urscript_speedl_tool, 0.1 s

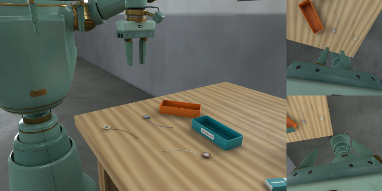R -232 34 625, 0 100 0, -81 0 -58, 110. L -22 134 676, 0 100 1, -80 0 -60, 36. Camera 323, 0 35 94, 100 -1 0

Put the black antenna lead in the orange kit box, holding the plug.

speedl(in_tool([0.000, 0.000, 0.000, 0.00, 0.00, 0.00]), a=5) # right
rq_move(0) # right
speedl(in_tool([0.106, 0.176, 0.104, -0.03, 0.00, -0.08]), a=5) # left
rq_move(171) # left
